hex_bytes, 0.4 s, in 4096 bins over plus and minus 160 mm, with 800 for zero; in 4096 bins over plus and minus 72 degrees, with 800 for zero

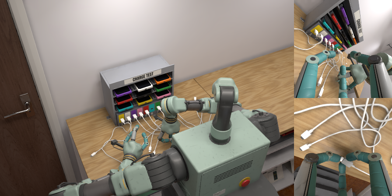R 72 1231 1083, 0 100 0, 93 0 36, 15, tips 0 -15 131, 16 8 132, -13 5 132. L -83 1116 1039, 18 1 98, 0 -100 1, 44, tips 0 30 147, 26 -15 147, -26 -15 146. Base. Camera 1253, -2 66 75, 100 3 0

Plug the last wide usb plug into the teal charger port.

90B8AD6E17F9804B39FF180080080080080080080080C7FD800800800800800800AFF800800800800800800800800800800800800
